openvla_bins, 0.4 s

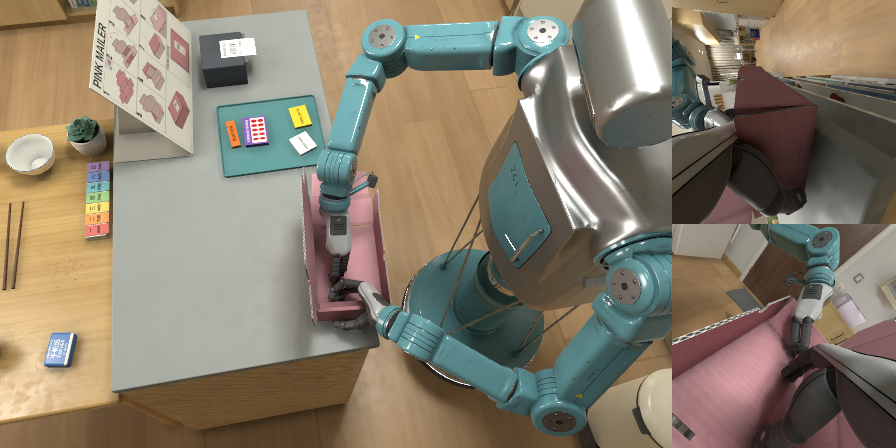R -4 69 1164, -16 45 88, 10 89 -44, 81, tips 15 -1 124, 21 94 125, 5 95 125. L 4 183 1103, -77 33 54, 8 89 -44, 42, tips 15 -18 124, 21 -76 125, 4 -75 125. Base. Camera 1907, 4 -45 -89

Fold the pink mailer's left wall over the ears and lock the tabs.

128 128 128 128 128 128 175 128 128 128 128 128 128 128 128 128 128 131 132 128 126 129 111 128 128 129 128 128 128 128 128 128 128 128 128
